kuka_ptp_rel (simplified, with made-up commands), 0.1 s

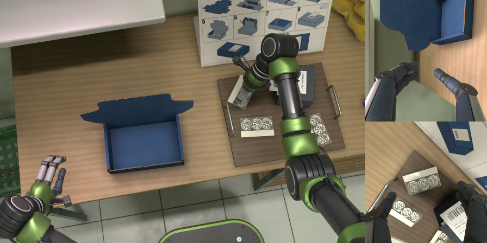R joints 2 25 70 30 -113 50, 611 -186 97, 17 -1 -99, 67 -73 12, 122, tips 0 -70 146, 12 69 147, -12 68 146. L joints 48 -6 120 20 -113 -58, 435 393 201, 77 -34 -55, -55 8 -83, 30, tips 0 24 146, 12 -23 147, -12 -23 147. Torso joints 691. Base. Camera 184 95 1354, 27 -4 -96, -17 -98 0

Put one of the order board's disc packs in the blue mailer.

R: PTP_REL {A1 -0.04, A2 3.40, A3 -8.19, A4 -1.36, A5 0.91, A6 -3.77}
R: GRIP(122.0)
L: GRIP(30.6)
